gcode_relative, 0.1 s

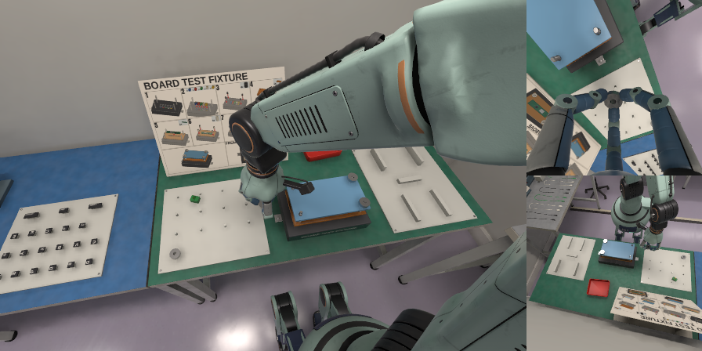R 299 153 151, -1 -1 -100, -52 85 -1, 20, tips 0 -19 146, 15 8 145, -16 8 145. Base. Head -10 56. Camera 51 198 643, 55 -10 -83, -17 -98 0

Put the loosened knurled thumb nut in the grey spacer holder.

G91 G1 X5.3 Y23.8 Z-0.3 A0.0 B0.0 C-9.9 S5.6
